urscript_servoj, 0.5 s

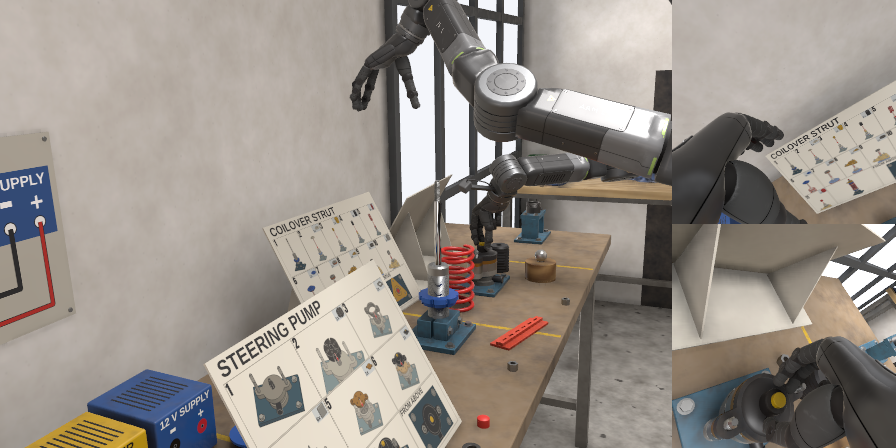R joints 63 50 -71 99 35 -94 96, 523 -330 119, 1 1 -100, 63 -78 0, 33, tips 15 23 125, 24 71 125, 6 71 125, -10 41 62, -22 40 55. L joints 105 3 -50 51 46 -101 35, 614 47 501, 0 0 -100, -100 0 0, 96, tips 15 12 123, 21 -106 124, 4 -106 125, -13 -107 122, -28 -104 102. Torso joints 319. Base. Camera 78 1254 567, 47 -85 -23, -88 -48 -5
servoj([1.1067, 0.8753, -1.2312, 1.7300, 0.6186, -1.6377, 1.6708]) # right
rq_move(167) # right
set_thumb([0.015, 0.023, 0.125]) # right
set_index([0.024, 0.071, 0.125]) # right
set_middle([0.006, 0.071, 0.125]) # right
set_ring([-0.010, 0.041, 0.062]) # right
set_little([-0.022, 0.040, 0.055]) # right
servoj([1.8293, 0.0463, -0.8689, 0.8885, 0.8112, -1.7699, 0.6120]) # left
rq_move(0) # left
set_thumb([0.015, 0.012, 0.123]) # left
set_index([0.021, -0.106, 0.124]) # left
set_middle([0.004, -0.106, 0.125]) # left
set_ring([-0.013, -0.107, 0.122]) # left
set_little([-0.028, -0.104, 0.102]) # left
set_torso([0.319])
set_base([0.000, 0.000, 0.0000])

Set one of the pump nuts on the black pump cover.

servoj([1.1807, 0.8896, -1.2195, 1.7613, 0.6770, -1.6998, 1.6429]) # right
rq_move(166) # right
set_thumb([0.015, 0.023, 0.124]) # right
set_ring([-0.010, 0.041, 0.066]) # right
set_little([-0.021, 0.038, 0.059]) # right
servoj([1.8279, 0.0467, -0.8692, 0.8894, 0.8110, -1.7695, 0.6124]) # left
set_base([0.000, 0.000, -0.0003])
